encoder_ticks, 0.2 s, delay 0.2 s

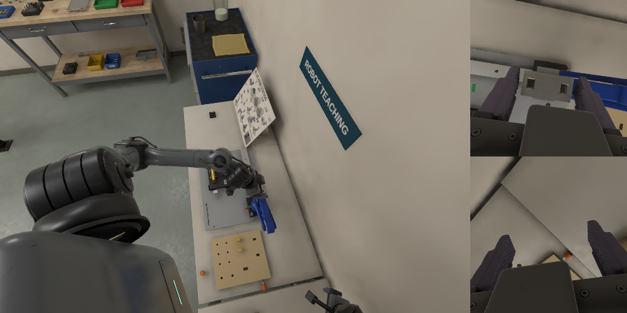R joints -7 9 -17 105 22 -94 46, 391 -221 971, 6 -7 -100, -77 -64 0, 94. L joints -6 44 -22 115 -40 -50 64, 419 238 1017, 48 -16 -86, -31 -95 0, 70. Torso joints 667. Base. Head 61 61. Camera 191 57 1782, 23 42 -88, 88 -48 0
1971,2145,1858,3238,2302,981,2568,94,1981,2547,1799,3361,1593,1483,2781,70,667,0,0,2048,2745,2745

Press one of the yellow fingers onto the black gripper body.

1970,2145,1859,3238,2302,981,2568,94,1968,2564,1824,3400,1551,1476,2826,70,667,0,0,2048,2744,2745
